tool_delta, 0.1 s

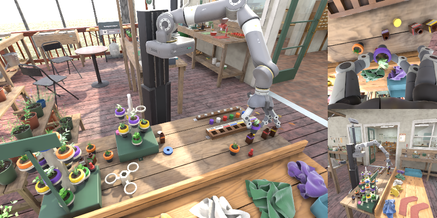R 477 581 708, 3 98 -17, 100 -1 10, 45, tips 0 -35 176, 30 101 174, 0 33 178, -30 104 172. Base. Camera 1520, -1 55 83, 100 2 0

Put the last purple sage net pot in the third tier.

R503437480502501502485t500509498i500495502m500485496r500496502 B500500500
